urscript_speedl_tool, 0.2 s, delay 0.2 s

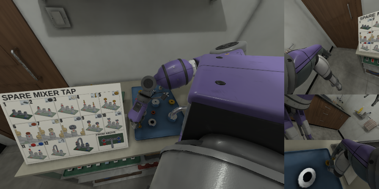R -17 446 255, 0 100 0, -60 0 -80, 0, tips 18 35 106, 19 55 108, 7 44 65, -10 41 57. L -424 165 -171, 0 100 0, 86 0 -51, 96, tips 15 12 123, 21 -106 124, 4 -106 125, -13 -107 122. Base. Head -60 43. Camera 484, 0 68 74, 100 0 0

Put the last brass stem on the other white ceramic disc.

speedl(in_tool([-0.097, -0.150, -0.067, -0.04, -0.06, 0.65]), a=5) # right
rq_move(255) # right
set_thumb([0.000, 0.000, 0.000]) # right
set_index([0.000, 0.000, 0.000]) # right
set_middle([0.000, 0.000, 0.000]) # right
set_ring([0.000, 0.000, 0.000]) # right
speedl(in_tool([0.000, 0.000, 0.000, 0.00, 0.00, 0.00]), a=5) # left
rq_move(0) # left
set_thumb([0.000, 0.000, 0.000]) # left
set_index([0.000, 0.000, 0.000]) # left
set_middle([0.000, 0.000, 0.000]) # left
set_ring([0.000, 0.000, 0.000]) # left
set_base([0.000, 0.000, 0.00])
set_head([0.00, 0.00])
